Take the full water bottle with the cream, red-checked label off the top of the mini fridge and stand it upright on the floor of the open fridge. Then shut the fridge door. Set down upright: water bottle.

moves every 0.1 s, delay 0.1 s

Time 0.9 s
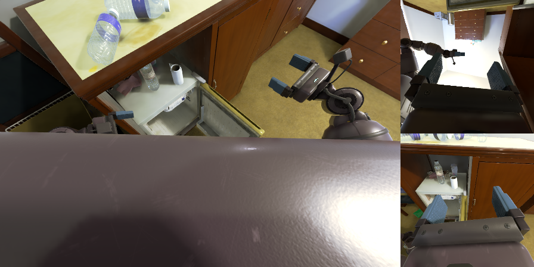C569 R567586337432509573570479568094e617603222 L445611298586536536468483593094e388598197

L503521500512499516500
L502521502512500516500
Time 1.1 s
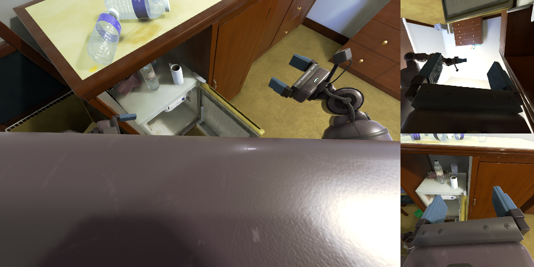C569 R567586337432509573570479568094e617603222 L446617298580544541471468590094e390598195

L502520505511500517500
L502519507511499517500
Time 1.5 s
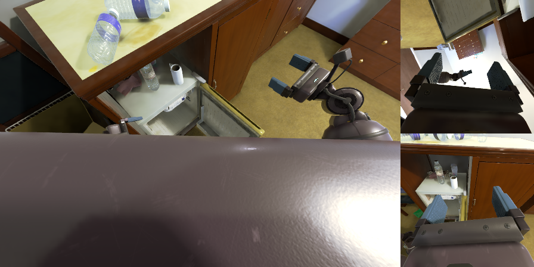C569 R567586337432509573570479568094e617603222 L447624300570553548479450584094e392599194

L501517512509500517500
L500516514509500517500
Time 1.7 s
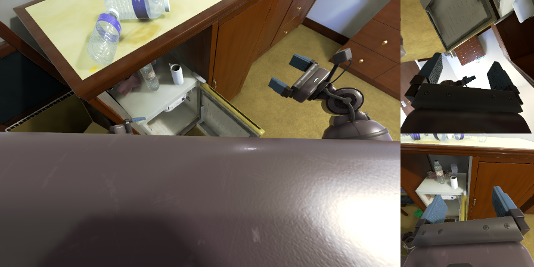C569 R567586337432509573570479568094e617603222 L447628302563557552486442580094e394601195

L501515515509500518500
L500514517509499518500
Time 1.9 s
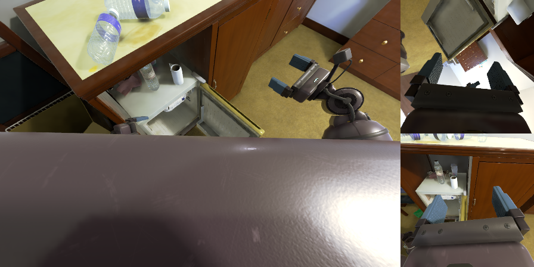C569 R567586337432509573570479568094e617603222 L448632306554562557496434575094e398604197

L500514518509499518500
L500512519508500518500
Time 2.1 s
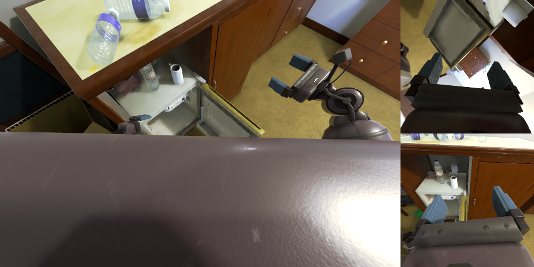C569 R567586337432509573570479568094e617603222 L448634308548564560502431572094e400605197

L500511520507500519500
L499510521507499519500
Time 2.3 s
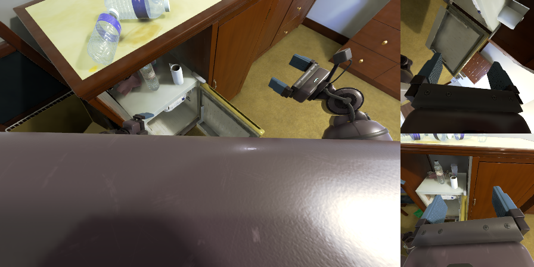C569 R567586337432509573570479568094e617603222 L448636312540566564512427568094e403608200

L499509521507499519500
L500508522506499519500
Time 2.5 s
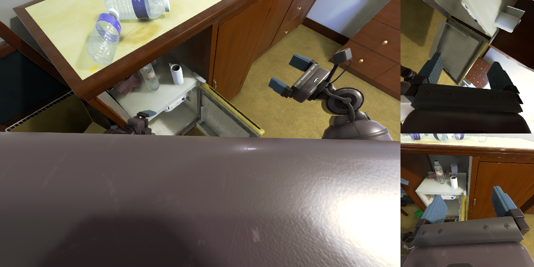C569 R567586337432509573570479568094e617603222 L447639317530567568521426564094e407611202

L499507523505499519500
L499505525504499519500
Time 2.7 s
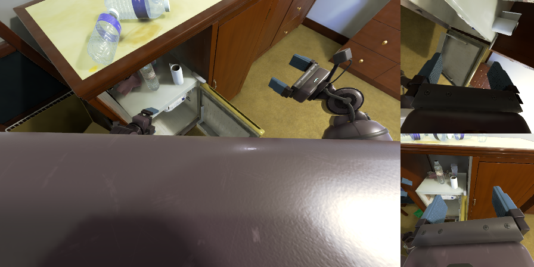C569 R567586337432509573570479568094e617603222 L448640321521568571531427561094e412613205

L499504525504499520500
L499504526504499520500
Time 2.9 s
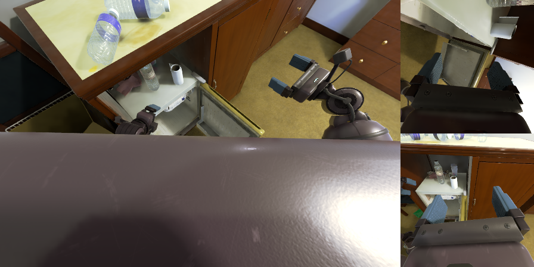C569 R567586337432509573570479568094e617603222 L447642328508568573543431558094e418617212

L499503526503499520500
L499501526503499520500
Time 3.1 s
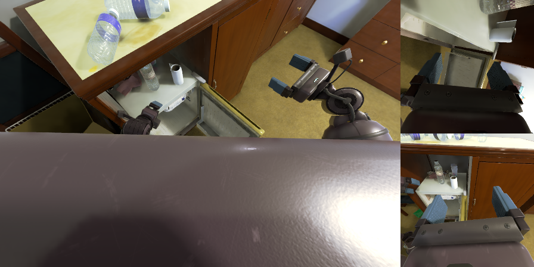C569 R567586337432509573570479568094e617603222 L447642332501567575550435557094e420618214

L499499526502498520500
L499499527502498519500
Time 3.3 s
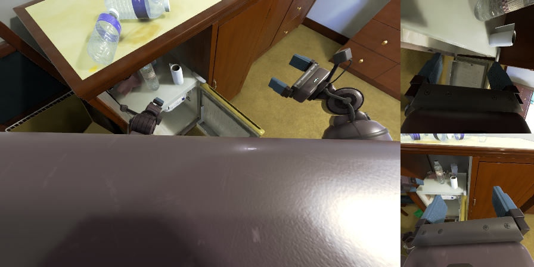C569 R567586337432509573570479568094e617603222 L447642337491564576559442556094e424619219

L500497528501498519500e511504530
L499497527501498520500
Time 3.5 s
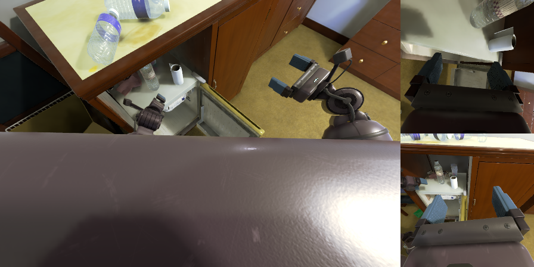C569 R567586337432509573570479568094e617603222 L447642344479561576567452557094e428621228

L499495528501498520500
L499495528500498520500
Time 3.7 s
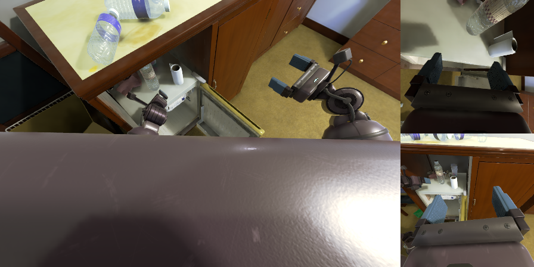C569 R567586337432509573570479568094e617603222 L446641350469557577573462557094e431621234

L500494529500498520500
L500494528499498520500
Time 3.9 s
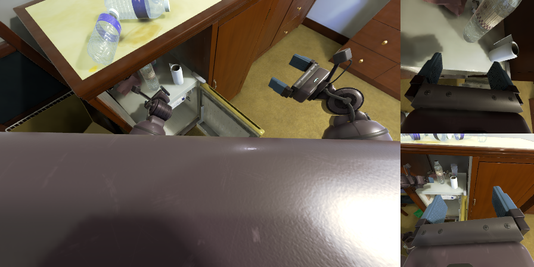C569 R567586337432509573570479568094e617603222 L446640356461551576577473558094e433621241

L500493527499498519500e505496535
L500493527499498518500e503495535
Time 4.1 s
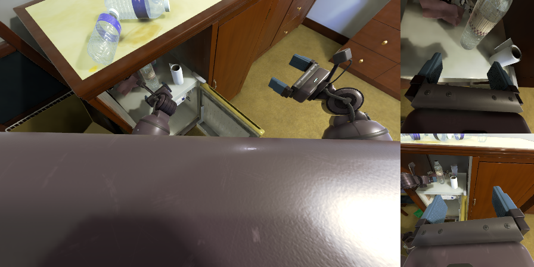C569 R567586337432509573570479568094e617603222 L446639360455547575579481559094e434621244

L500493524499498516500
L501494519499498513500
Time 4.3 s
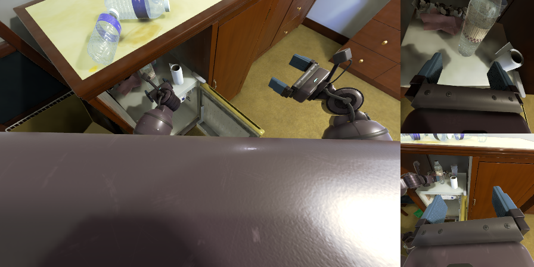C569 R567586337432509573570479568094e617603222 L447638366448541575579492560094e434620252

L500496512500499508500
hold
